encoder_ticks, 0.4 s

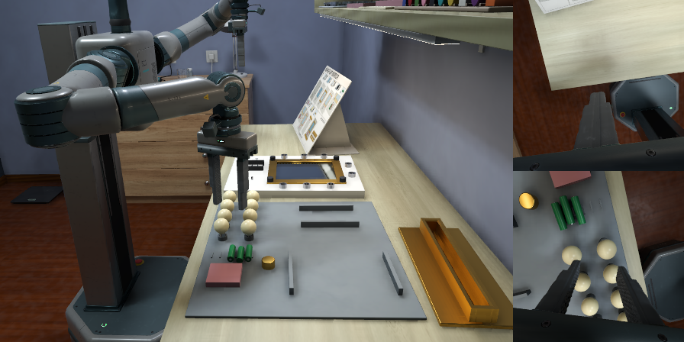R joints 65 85 -63 119 89 -93 -33, 437 -508 92, 0 0 -100, -91 41 0, 57. L joints 120 67 -86 128 -61 106 -114, 402 338 302, 0 0 -100, 0 -100 0, 0. Torso joints 636. Base. Camera 557 -1406 512, -6 93 -36, 100 5 -3
2782,3016,1336,3400,3062,990,1678,57,3408,2805,1067,3505,1354,3253,754,0,636,0,0,2048

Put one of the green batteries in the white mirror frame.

2758,3054,1346,3294,3066,1013,2081,57,3408,2805,1067,3505,1353,3253,754,0,636,0,0,2048
